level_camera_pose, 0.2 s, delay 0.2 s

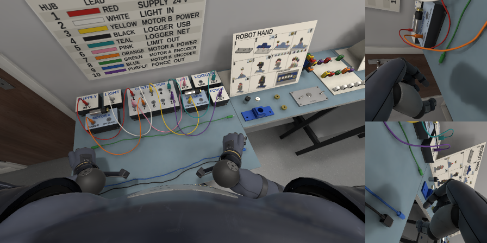R 225 580 180, 67 74 10, -12 -2 99, 14, tips 14 26 124, 15 67 125, 6 44 74, -10 41 66, -21 39 59. L -379 581 109, -63 76 -15, 24 1 -97, 13, tips 15 -27 124, 15 -67 125, 7 -43 74, -10 -40 66, -21 -39 60. Base. Head 0 63. Camera 666, 0 89 45, 100 0 0
R556645295567574510488498599014t500500500i500500500m500500500r500500500l500500500 L405645277437576485524501403013t500500500i500500500m500500500r500500500l500500500 B500500500 E500500

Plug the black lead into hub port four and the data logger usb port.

R556647291570570510485500599014t500499500 L406647257432571484524500403013l501500500
